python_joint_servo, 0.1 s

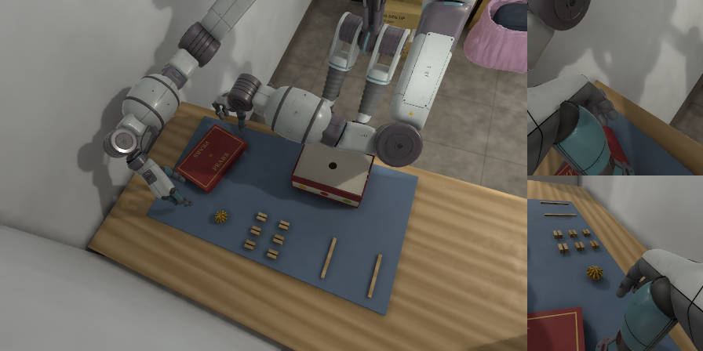R joints 68 31 -35 60 84 -80 -42, 817 -234 79, -25 18 -95, 55 83 2, 49, tips 22 11 153, 22 105 154, 8 54 93. L joints 71 13 -76 104 60 -64 -24, 502 -257 82, 16 -3 -99, 22 98 0, 75, tips 21 -10 154, 30 -106 155, 6 -106 154. Torso joints 510. Base. Camera 930 300 965, -30 -34 -89, -55 83 -13
right.servo_j([1.187, 0.532, -0.614, 1.050, 1.463, -1.393, -0.731])
right.gripper.move(0.049)
right.move_thumb(0.022, 0.011, 0.153)
right.move_index(0.022, 0.105, 0.154)
right.move_middle(0.008, 0.054, 0.093)
left.servo_j([1.234, 0.231, -1.320, 1.817, 1.050, -1.121, -0.420])
left.gripper.move(0.075)
left.move_thumb(0.021, -0.010, 0.154)
left.move_index(0.030, -0.106, 0.155)
left.move_middle(0.006, -0.106, 0.154)
torso.move(0.510)
base.move(0.000, 0.000, 0.000)

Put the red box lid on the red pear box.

right.servo_j([1.181, 0.530, -0.614, 1.046, 1.462, -1.388, -0.737])
right.move_index(0.021, 0.105, 0.154)
right.move_middle(0.008, 0.054, 0.092)
left.servo_j([1.227, 0.232, -1.323, 1.812, 1.045, -1.113, -0.424])
left.move_index(0.030, -0.105, 0.155)
left.move_middle(0.006, -0.106, 0.155)
